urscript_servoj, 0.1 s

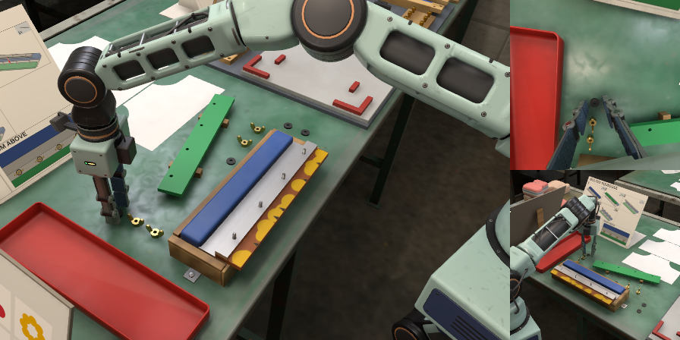R joints -16 74 41 51 -42 67 10, 592 360 843, -1 0 -100, 64 -77 -1, 34. Torso joints 386. Base. Camera 12 571 1520, 51 -49 -70, -65 -75 5
servoj([-0.2846, 1.2884, 0.7131, 0.8898, -0.7407, 1.1742, 0.1690])
rq_move(193)
set_torso([0.386])
set_base([0.000, 0.000, 0.0000])

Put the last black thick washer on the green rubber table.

servoj([-0.2799, 1.2507, 0.7189, 0.8997, -0.7263, 1.1997, 0.1672])
rq_move(185)
set_base([0.000, 0.000, -0.0001])
